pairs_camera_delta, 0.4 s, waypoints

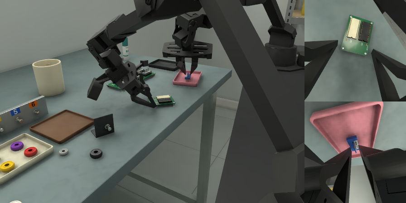R 120 -103 866, 14 57 81, -97 -7 22, 15. L -8 -6 711, 59 67 45, 19 42 -89, 66. Camera 1173, -2 -90 -43

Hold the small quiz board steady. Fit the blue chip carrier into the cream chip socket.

R: position x=+1 y=+1 z=+1 | L: position x=+0 y=+2 z=+1
